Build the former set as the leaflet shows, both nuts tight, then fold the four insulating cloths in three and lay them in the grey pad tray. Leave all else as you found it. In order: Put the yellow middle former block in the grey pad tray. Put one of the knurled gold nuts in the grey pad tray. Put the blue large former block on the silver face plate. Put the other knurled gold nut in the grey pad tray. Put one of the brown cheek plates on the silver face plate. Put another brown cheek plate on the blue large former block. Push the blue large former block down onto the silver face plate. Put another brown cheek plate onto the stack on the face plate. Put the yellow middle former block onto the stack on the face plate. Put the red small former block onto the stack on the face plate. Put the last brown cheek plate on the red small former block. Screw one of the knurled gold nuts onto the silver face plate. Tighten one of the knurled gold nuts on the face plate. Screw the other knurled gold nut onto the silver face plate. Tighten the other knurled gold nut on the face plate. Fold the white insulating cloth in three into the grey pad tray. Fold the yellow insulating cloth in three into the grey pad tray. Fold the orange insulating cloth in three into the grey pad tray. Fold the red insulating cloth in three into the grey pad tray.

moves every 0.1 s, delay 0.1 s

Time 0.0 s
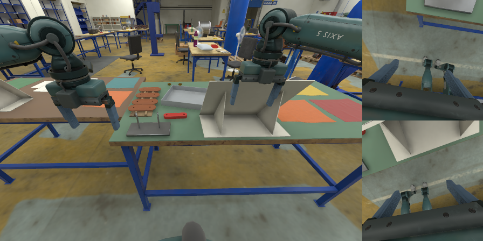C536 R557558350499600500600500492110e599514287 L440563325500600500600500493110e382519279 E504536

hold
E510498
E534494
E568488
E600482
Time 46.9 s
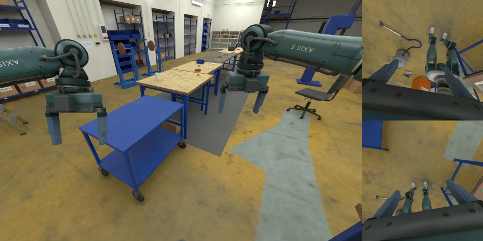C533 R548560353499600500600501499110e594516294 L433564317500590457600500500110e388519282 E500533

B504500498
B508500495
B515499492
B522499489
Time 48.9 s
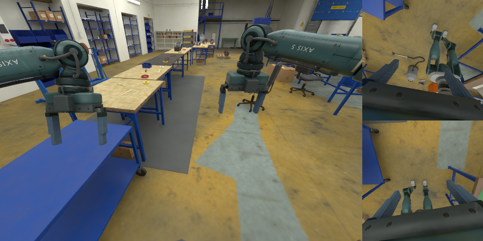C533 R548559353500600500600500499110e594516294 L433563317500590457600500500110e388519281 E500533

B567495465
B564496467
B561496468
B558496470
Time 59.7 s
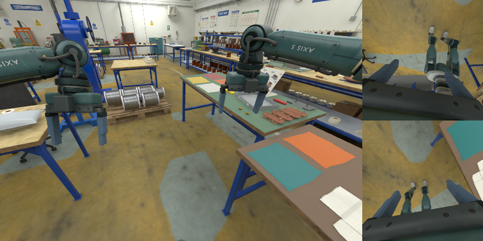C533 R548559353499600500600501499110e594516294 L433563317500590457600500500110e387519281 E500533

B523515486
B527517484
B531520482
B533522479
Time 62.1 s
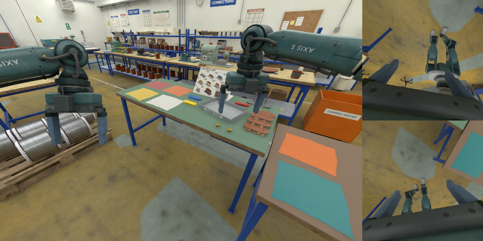C533 R548559353500600500600500499110e594516294 L433563317500590457600500500110e388519281 E500533

B552533468
B549531469
B547530471
B544528473
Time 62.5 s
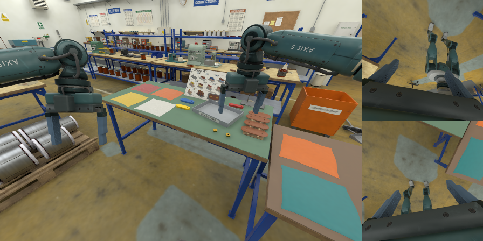C533 R548559353500600500600500499110e594516294 L433564317500590457600500500110e388519281 E500533

B541526475
B538524476
B534522478
B530520481
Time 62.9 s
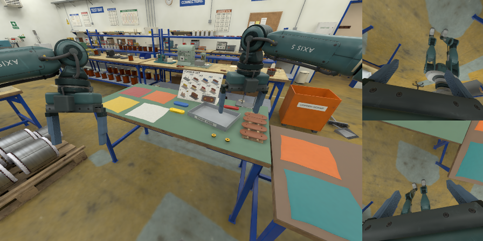C533 R548559353500600500600500499110e594516294 L433563317500590457600500500110e388519281 E500533

B527517483
B524515485
B520513488
B515510491
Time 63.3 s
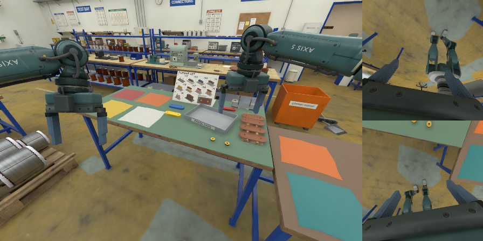C533 R548559353500600500600500499110e594516294 L433563317500590457600500500110e388519281 E500533

B511507493
B507505495
hold
B502502499
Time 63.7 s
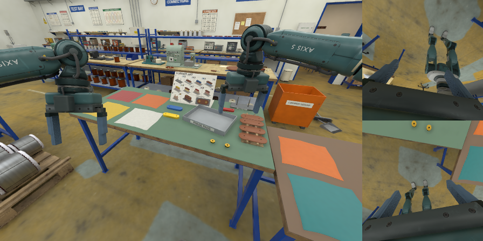C533 R548559353500600500600500499110e594516294 L433563317500590457600500500110e388519281 E500533

B505505497
B510509495
B515513492
B519516490
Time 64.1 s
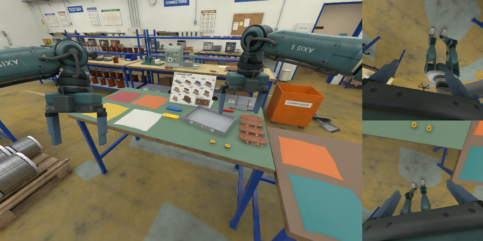C533 R548559353499600500600501499110e594516294 L433563317500591457600500500110e387519281 E500533

B522519488
B526523486
B529526484
B532528483
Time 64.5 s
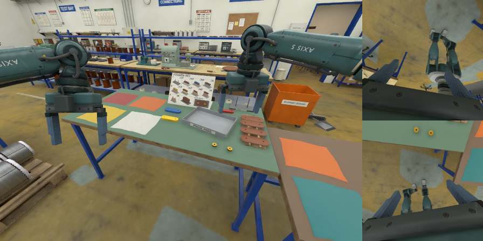C533 R548559353499600500600501499110e594516294 L433563317500591457600500500110e387519281 E500533

B535530482
B537533480
B539534479
B541535478
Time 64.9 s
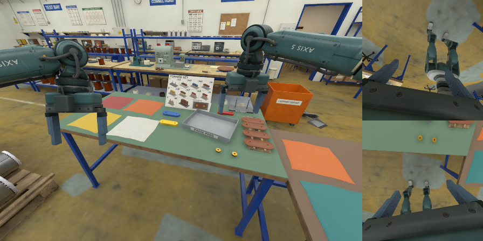C533 R548559353499600500600501499110e594516294 L433563317500590457600500500110e387519281 E500533

B542536477
B542536477
B542537477
B542537477
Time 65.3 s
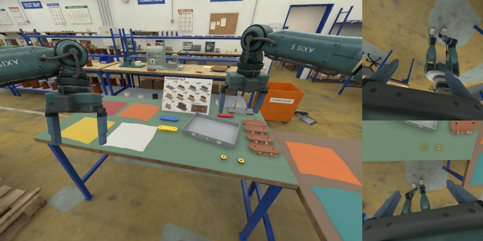C533 R548559353500600500600500499110e593516295 L433563317500590457600500500110e386519284 E500533

B541536478
B540535479
B538533479
B536531480
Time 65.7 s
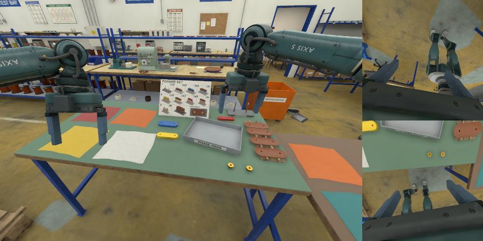C533 R548559353500600500600500499110e594516294 L433564317500590457600500500110e388519281 E500533

B533529482
B531527484
B528524485
B524521487
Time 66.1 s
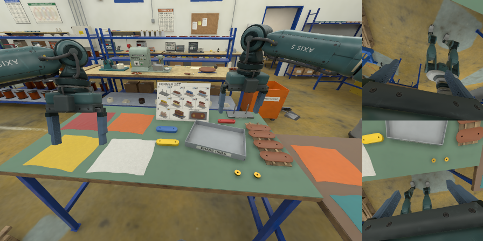C533 R548559353500600500600500499110e594516294 L433563317500590457600500500110e388519281 E500533

B520518489
B516514491
B512510493
B507507496
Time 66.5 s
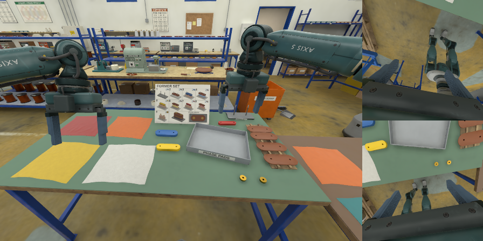C533 R548559353500600500600500499110e594516294 L433564317500590457600500500110e388519281 E500533

B503503498
hold
hold
hold
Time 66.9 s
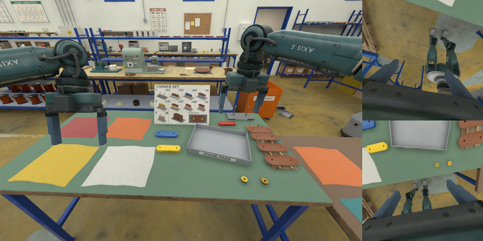C533 R548559353500600500600500499110e594516294 L433563317500590457600500500110e388519281 E500533

hold
hold
B504497497
B513492492
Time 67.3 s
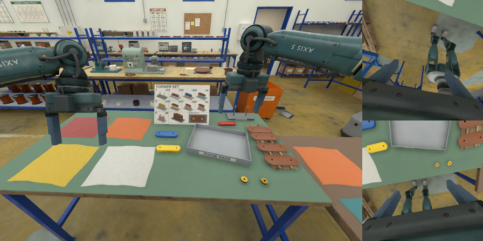C533 R548559353500600500600500499110e594516294 L433563317500590457600500500110e388519281 E500533

B524485485
B533479479
B541474474
B546470470
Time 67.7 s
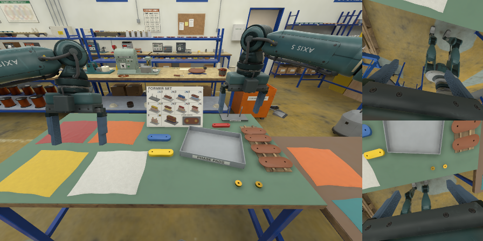C533 R548559353500600500600500499110e595516294 L433563317500591457600500500110e388519281 E500533

B550467467
B552466467
B552466467
B548468469
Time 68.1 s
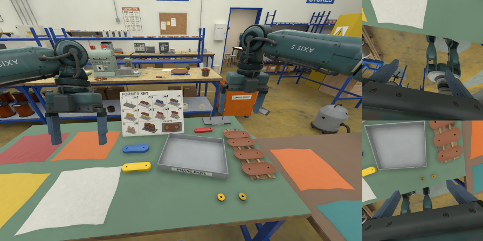C533 R548559353500600500600500499110e594516294 L433563317500590457600500500110e388519281 E500533

B544471471
B537476476
B529482481
B519488487
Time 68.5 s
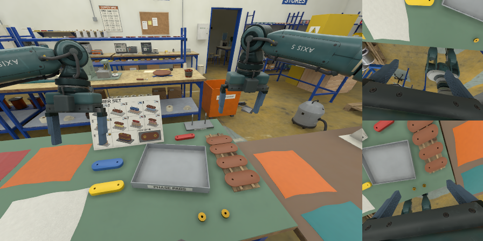C533 R548560353499600500600501499110e594516293 L433563317500590457600500500110e387519281 E500533

B509494494
hold
hold
hold
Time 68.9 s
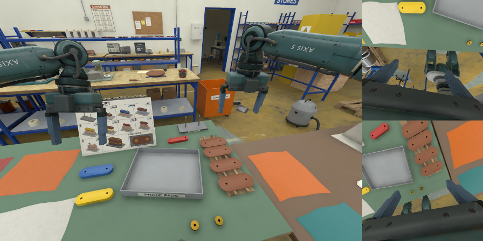C533 R548560353499600500600501499110e594516294 L433563317500590457600500500110e387519281 E500533

hold
hold
hold
hold
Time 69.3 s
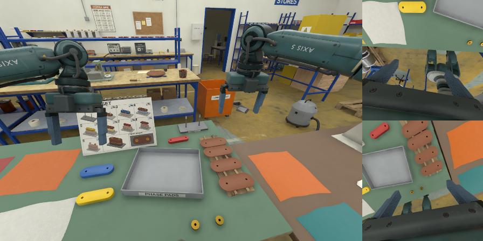C533 R548559353500600500600500499110e594516294 L433563317500590457600500500110e387519281 E500533

R500501500 L500501500
R500505500e500505500 L500505500e500505500
R500512500e500513500 L500512500e500513500
R500519500e500519500 L500519500e500519500
R500525500e501522500 L500524500e500522500
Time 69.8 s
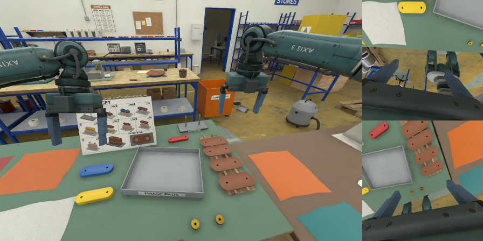C533 R548560353500600500600500500110e594516294 L433564317500590457600500500110e387519281 E500533

R500526500e501523500 L500525500e499523500
R500523500e500522500 L500523500e500522500
R500521500e500521500 L500522500e500521500
R500521500e500521500 L500521500e500521500
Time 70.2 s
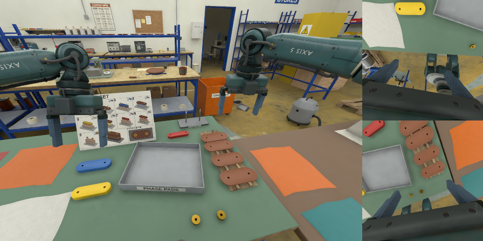C533 R548561353500600500600500499110e594516294 L433565316500590457600500500110e387519281 E500533

R500520500e500521500 L500520500e500521500
R500520500e500521500 L500521500e500521500
R500520500e500520500 L500520500e500520500
R500516500e499518500 L500516500e501518500
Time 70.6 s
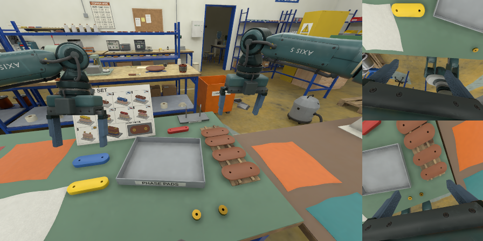C533 R548561353500600500600500499110e595516294 L433565316500590457600500500110e387520281 E500533

R500509500e498513500 L500509500e501513500
L500502500
hold
R500500500
